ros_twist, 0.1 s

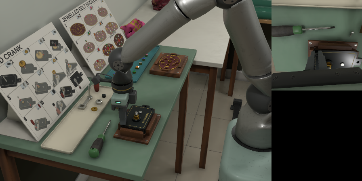R 474 127 61, 0 0 -100, 14 -99 0, 8. Camera 129 976 729, 28 -81 -52, -95 -32 -1

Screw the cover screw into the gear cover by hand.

twist: {linear: {x: 0.000, y: 0.000, z: 0.000}, angular: {x: 0.01, y: 0.00, z: -2.23}}
gripper: {position: 0.000}
